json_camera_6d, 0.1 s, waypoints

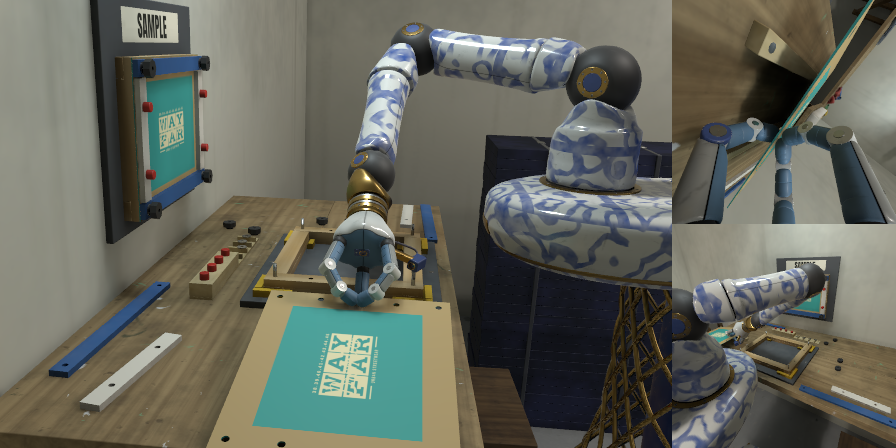R 28 106 855, -11 73 -67, -2 -68 -73, 3, tips 0 -14 133, 5 4 134, -7 3 133. Base. Camera 384, 3 -96 -27
{"arm": {"position": [0.028, 0.106, 0.855], "rotation": [0.994, 0.061, -0.091, -0.025, -0.679, -0.734], "gripper": 0.003, "thumb": [0.000, -0.014, 0.133], "index": [0.005, 0.004, 0.134], "middle": [-0.007, 0.003, 0.133]}, "base": [0.000, 0.000, 0.000]}

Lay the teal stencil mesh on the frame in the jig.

{"arm": {"position": [0.029, 0.100, 0.853], "rotation": [0.994, 0.057, -0.092, -0.025, -0.705, -0.709], "gripper": 0.000, "thumb": [0.000, 0.001, 0.122], "index": [-0.012, -0.007, 0.115], "middle": [0.009, -0.006, 0.117]}, "base": [0.001, 0.000, 0.001]}
